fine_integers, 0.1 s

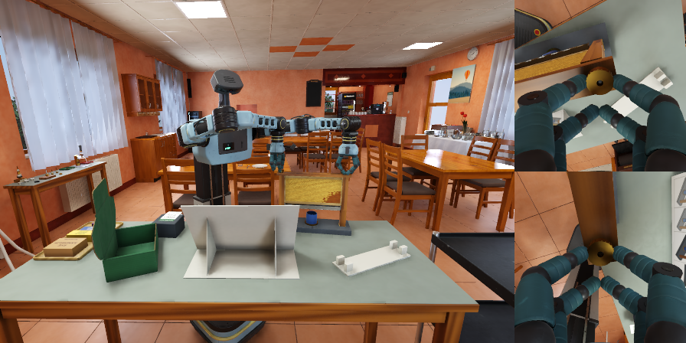R 347 87 305, 0 0 -100, 45 -89 0, 22, tips 19 -19 131, 19 20 131, -19 8 127, -19 -7 127. L 627 255 303, -1 0 -100, 94 33 -1, 22, tips 19 19 131, 19 -20 131, -19 -8 127, -19 6 127. Base. Camera 1137 -830 590, -69 68 -24, 70 71 -2
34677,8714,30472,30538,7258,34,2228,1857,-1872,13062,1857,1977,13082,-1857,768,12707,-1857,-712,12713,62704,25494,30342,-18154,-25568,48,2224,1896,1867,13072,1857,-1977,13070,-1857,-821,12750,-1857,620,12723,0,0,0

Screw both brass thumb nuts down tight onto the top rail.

34531,9216,30416,31263,2664,10,746,1864,-924,12779,1857,585,12590,-1857,660,12674,-1857,-686,12690,62085,25446,30254,-21731,-22600,58,735,1868,1030,12774,1857,-668,12651,-1857,-613,12643,-1857,423,12614,17,-8,-2
